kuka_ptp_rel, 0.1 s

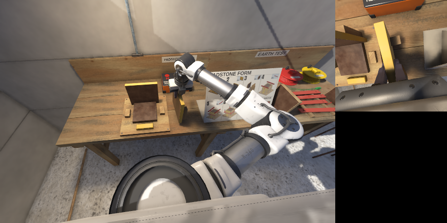R joints 73 88 -84 115 -96 87 37, 713 -121 162, 20 2 -98, 7 -100 0, 18. Torso joints 665. Base. Camera 244 -9 648, 60 -7 -80, -11 -99 0

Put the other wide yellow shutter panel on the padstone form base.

PTP_REL {A1 -0.85, A2 1.04, A3 1.16, A4 0.71, A5 0.79, A6 1.29, A7 5.35}
GRIP(0.0)
SET_torso({t1 -1.0})
